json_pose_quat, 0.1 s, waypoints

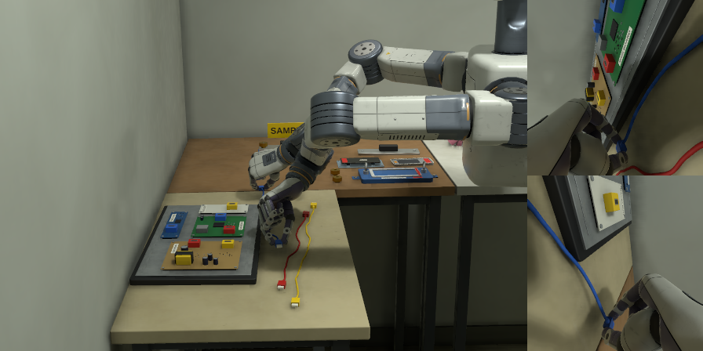R 638 -259 31, 20 -64 -74, 96 29 1, 4, tips 15 33 124, 16 59 126, 6 45 64, -10 42 56, -22 41 52. L 544 113 32, -17 65 -74, -97 -25 0, 3, tips 15 -34 124, 15 -60 126, 7 -44 63, -9 -41 57, -21 -40 52. Base. Camera 332 1670 678, 15 -94 -30, -99 -15 -3
{"right": {"position": [0.638, -0.259, 0.031], "rotation": [0.290, 0.556, 0.750, -0.211], "gripper": 0.004, "thumb": [0.015, 0.033, 0.124], "index": [0.016, 0.059, 0.126], "middle": [0.006, 0.045, 0.064], "ring": [-0.010, 0.042, 0.056], "little": [-0.022, 0.041, 0.052]}, "left": {"position": [0.544, 0.113, 0.032], "rotation": [0.218, -0.737, 0.574, 0.283], "gripper": 0.003, "thumb": [0.015, -0.034, 0.124], "index": [0.015, -0.060, 0.126], "middle": [0.007, -0.044, 0.063], "ring": [-0.009, -0.041, 0.057], "little": [-0.021, -0.040, 0.052]}, "base": [0.000, 0.000, 0.000]}

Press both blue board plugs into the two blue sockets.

{"right": {"position": [0.650, -0.214, 0.086], "rotation": [0.165, 0.600, 0.776, -0.105], "gripper": 0.000, "thumb": [0.016, 0.040, 0.122], "index": [0.017, 0.052, 0.124], "middle": [0.007, 0.045, 0.065], "ring": [-0.010, 0.043, 0.057], "little": [-0.021, 0.040, 0.052]}, "left": {"position": [0.595, 0.107, 0.086], "rotation": [0.117, -0.761, 0.619, 0.158], "gripper": 0.000, "thumb": [0.016, -0.041, 0.122], "index": [0.017, -0.053, 0.124], "middle": [0.007, -0.045, 0.064], "ring": [-0.011, -0.042, 0.057], "little": [-0.021, -0.041, 0.052]}}
